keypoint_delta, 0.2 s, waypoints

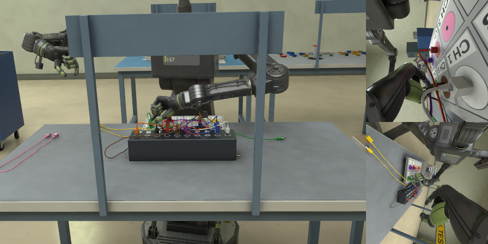R -439 259 1434, 40 51 -76, 89 -1 46, 13, tips 15 27 124, 15 66 125, 6 43 74, -10 40 66, -22 39 59. L -131 453 1416, -75 62 -22, 39 15 -91, 2, tips 13 -35 124, 16 -58 126, 7 -45 63, -10 -43 56, -22 -42 51. Base. Camera 530, -1 31 95, 100 2 0

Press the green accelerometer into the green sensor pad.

R500500500504500501496500497t500500500i500500500m500500500r500500500l500500500 L499493499500500504503501496t505477491i505525489m500500500r500501500l500500500 B500500500
